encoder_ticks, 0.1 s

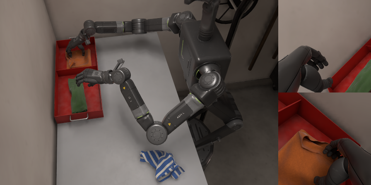R joints 58 36 -36 57 47 -60 5, 669 -380 24, 3 0 -100, 100 1 3, 63, tips 15 8 125, 21 86 125, 4 86 125, -13 86 122, -28 88 110. L joints 59 24 -44 107 22 -69 37, 593 43 227, 50 -18 -85, -80 29 -53, 32, tips 15 -23 124, 21 -70 125, 4 -70 125, -12 -71 122, -27 -72 109. Torso joints 296. Base. Camera 457 925 1234, -9 -61 -79, -99 15 0
2707,2455,1638,2696,2578,1365,2103,63,15,8,125,21,86,125,4,86,125,-13,86,122,-28,88,110,2723,2316,1542,3267,2300,1259,2465,32,15,-23,124,21,-70,125,4,-70,125,-12,-71,122,-27,-72,109,296,0,0,2048

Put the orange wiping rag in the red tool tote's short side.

2707,2455,1638,2696,2578,1365,2103,63,15,9,125,21,86,125,4,86,125,-13,86,122,-28,88,109,2723,2316,1542,3267,2300,1259,2465,32,15,-24,124,21,-70,125,4,-71,125,-12,-71,122,-28,-72,109,296,0,0,2048
